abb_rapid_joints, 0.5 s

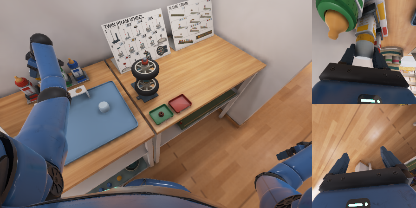R joints 56 27 78 0 -105 -56, 367 -642 710, 0 0 -100, 0 100 0, 94. L joints 34 60 46 -34 -85 57, 600 725 924, -6 64 -77, -100 -9 0, 52. Torso joints 532. Base. Head 7 55. Camera 102 10 1447, 57 7 -82, 12 -99 0
T_ROB_R: MoveAbsJ [56.1,26.9,77.7,0.0,-104.7,-56.1], vmax, fine, tool0;
T_ROB_R: g_MoveTo 94.0;
T_ROB_L: MoveAbsJ [34.5,59.6,46.2,-34.4,-84.8,57.3], vmax, fine, tool0;
T_ROB_L: g_MoveTo 52.5;
Set_torso [531.8];
Set_base [0.0,0.0,0.0];
Set_head [7.1,54.9];

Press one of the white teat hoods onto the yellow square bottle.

T_ROB_R: MoveAbsJ [56.1,26.9,77.6,0.0,-104.6,-56.1], vmax, fine, tool0;
T_ROB_L: MoveAbsJ [34.5,59.8,46.3,-34.2,-85.0,57.1], vmax, fine, tool0;
T_ROB_L: g_MoveTo 42.5;
Set_base [-0.1,-0.1,0.0];
